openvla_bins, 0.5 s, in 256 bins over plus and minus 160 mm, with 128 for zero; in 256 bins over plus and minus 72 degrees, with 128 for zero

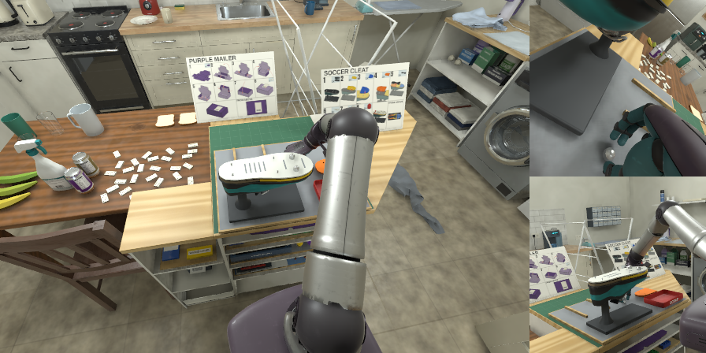R 113 -24 965, -1 65 76, -99 8 -7, 29, tips 15 25 124, 24 69 125, 7 69 126, -10 41 65, -22 40 59. Base. Camera 754, 0 -65 -76

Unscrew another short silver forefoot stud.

128 62 51 128 152 156 77 128 128 128 128 128 128 128 128 128 128 128 128 129 127 129 128 128 128
